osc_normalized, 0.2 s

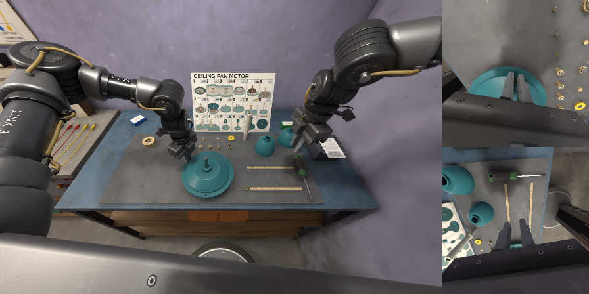R 471 -213 210, 1 0 -100, -96 -27 -1, 19. L 476 184 76, 0 0 -100, 91 -41 0, 9. Base. Head 6 50. Camera 127 8 586, 64 6 -77, 10 -100 0

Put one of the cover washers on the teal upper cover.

[0.000, 0.000, 0.000, 0.000, 0.000, 0.000, 0.65, 0.003, 0.010, -0.016, 0.000, 0.000, 0.000, 0.88, 0.000, 0.000, 0.000, 0.000, 0.000]
